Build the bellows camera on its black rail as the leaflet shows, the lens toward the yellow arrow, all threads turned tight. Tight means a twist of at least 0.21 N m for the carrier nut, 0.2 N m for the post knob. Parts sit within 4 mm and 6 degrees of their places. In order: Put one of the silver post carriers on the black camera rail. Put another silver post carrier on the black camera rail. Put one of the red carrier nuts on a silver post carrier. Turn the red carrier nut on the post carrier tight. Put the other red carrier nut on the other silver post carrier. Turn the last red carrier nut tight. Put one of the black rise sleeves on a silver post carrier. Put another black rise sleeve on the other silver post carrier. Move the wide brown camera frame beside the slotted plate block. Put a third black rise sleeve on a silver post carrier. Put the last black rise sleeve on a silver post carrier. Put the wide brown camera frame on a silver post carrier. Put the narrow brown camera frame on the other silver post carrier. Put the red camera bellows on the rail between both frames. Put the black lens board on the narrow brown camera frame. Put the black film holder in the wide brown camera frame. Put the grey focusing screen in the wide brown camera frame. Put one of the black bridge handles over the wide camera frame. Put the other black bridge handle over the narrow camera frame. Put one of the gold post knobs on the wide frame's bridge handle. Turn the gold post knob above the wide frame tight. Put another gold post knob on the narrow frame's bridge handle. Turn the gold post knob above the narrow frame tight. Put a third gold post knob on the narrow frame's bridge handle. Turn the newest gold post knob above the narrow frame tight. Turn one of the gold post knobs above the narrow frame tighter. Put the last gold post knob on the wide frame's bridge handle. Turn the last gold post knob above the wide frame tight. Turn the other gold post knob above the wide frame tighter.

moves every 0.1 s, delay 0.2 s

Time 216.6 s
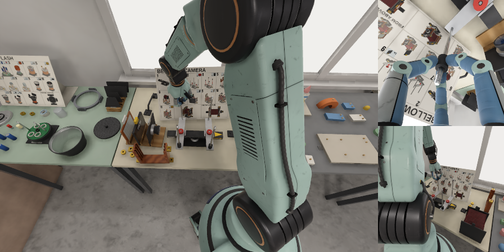C555 R490641383509595530402514486015t500486647i516508646m487508646e516523309

R499522500512500495500t501504498i494497498
R499527501
R500531501503500500500
R500532501
R499531501t501506497i492497497m505497498
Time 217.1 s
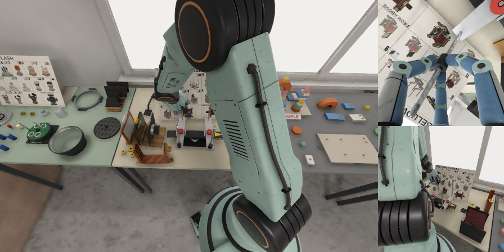C555 R490652383518587546404525490016t500485647i516508646m487507646e510527312

R500529502500500500500t501507497i491496497m506497497
R500525502t501507496m507497497
R500521502t501507496m507498497
R500516502t501507497
R500511502t501507497
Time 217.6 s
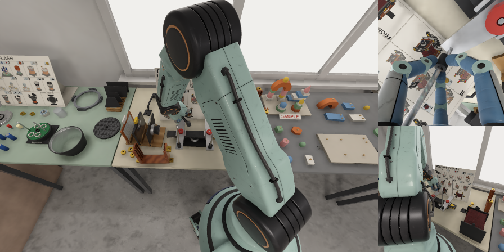C555 R490668383518587546404525491016t500485647i516508646m487507646e504537319

R500506502
hold
hold
hold
R500500501
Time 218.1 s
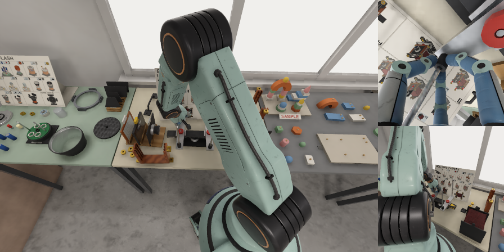C555 R490673383518587546404525491016t500485647i516508646m487507646e502540322

hold
hold
R500500501
R500500500
hold
hold
hold
R500500500
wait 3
R500500500500500500500t501506497i494497498m506498498
R500500501t500502499i498499499m502499499
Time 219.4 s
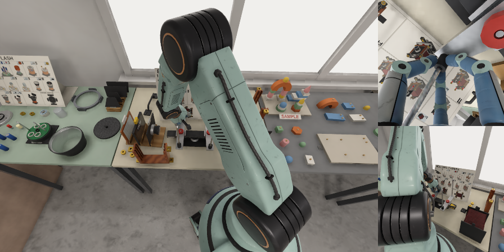C555 R490673383518587547404525491016t500485647i515508646m486507647e502540322

R499500503t500499500i501500500m499500500
Rt500497500i503501500m498502500
Rt500495500i504503500m496503500
Rt500491500i507505501m493505500
Rt500493500i508506501
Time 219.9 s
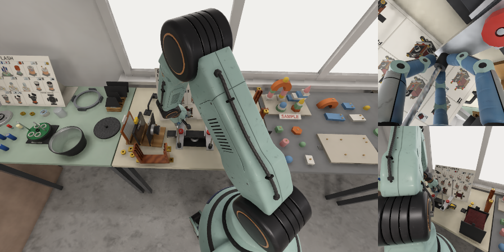C555 R490673383518587546404525491023t500481647i518510646m484508647e502540322

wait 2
Rt500501500i507504502
Ri507504502
Ri507505503
Ri508505503
hold
Ri509505503
R500500499i503502503m501500500
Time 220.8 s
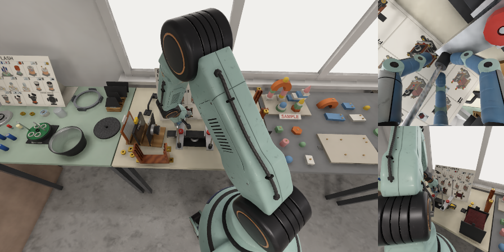C555 R490673383518587547404525491034t500475647i522513645m478512647e502540322

R498492494i502501503
R496482489i501501502
R496475488i498499500
R497472491i497498499
R498459496
R500445499
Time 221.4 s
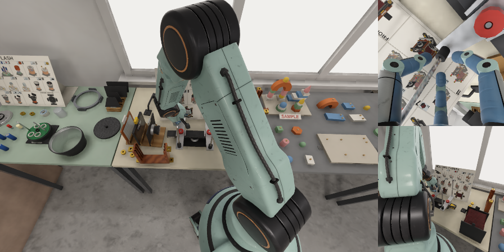C555 R488666380518587547404525491035t500475647i523514648m479512647e504534317

R501437499i499499499
R502438499
R505450501499504500500
R509465502498509500500
R517478504497517501500
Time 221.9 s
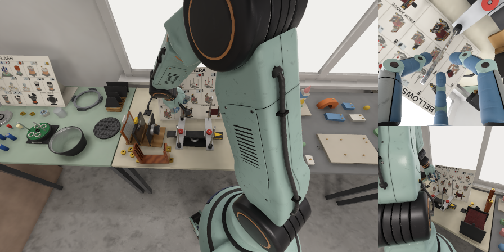C555 R488637378517587547403524491033t500475647i521512647m479512647e515519301

R525486505496524502500
R533491505495530503500
R539494506495535504500
R542496507495538505500
R543497507496538505500
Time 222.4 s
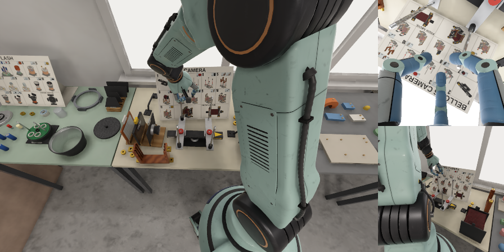C555 R500624380529590533405521524032t500475647i520512647m479512647e521516299

R543496506497537505500
R543496506498538506500
R543499506499538507500
R544504506500537506500
R544516505501537506500
